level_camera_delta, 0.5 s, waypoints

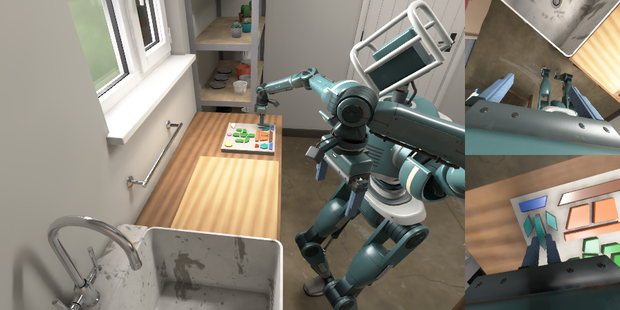R 154 826 1485, 1 100 0, -16 0 -99, 15. L 217 436 461, 0 100 0, -27 0 96, 110. Base. Camera 887, -2 58 81, 100 3 0

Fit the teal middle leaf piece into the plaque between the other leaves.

R499516500500500500485 L500500500 B500500500
